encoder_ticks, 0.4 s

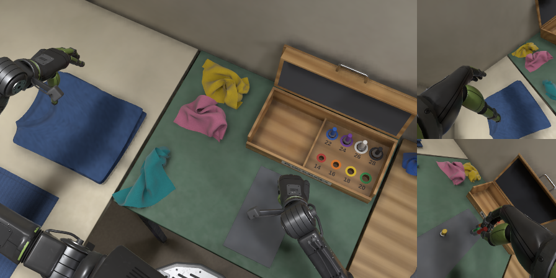R joints 51 44 -42 124 52 -90 36, 452 -147 997, 0 0 -100, 92 39 0, 3, tips 15 40 124, 24 59 125, 6 56 124, -10 43 56, -22 42 51. L joints 3 109 24 97 104 -77 15, 421 450 1225, 0 0 -100, -100 -1 0, 96, tips 15 12 123, 21 -106 124, 4 -106 125, -13 -107 122, -28 -104 102. Torso joints 433. Base. Camera 84 -174 2371, 29 19 -94, 45 -89 -4
2631,2549,1565,3462,2643,1029,2455,3,15,40,124,24,59,125,6,56,124,-10,43,56,-22,42,51,2083,3285,2317,3155,3231,1173,2222,96,15,12,123,21,-106,124,4,-106,125,-13,-107,122,-28,-104,102,433,0,0,2048

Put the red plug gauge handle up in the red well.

2678,2493,1551,3295,2583,1038,2449,0,16,53,119,22,51,122,6,52,122,-11,44,56,-21,41,51,2085,3284,2317,3155,3231,1172,2222,96,15,12,123,21,-106,124,4,-106,125,-13,-107,122,-28,-104,102,433,0,0,2048
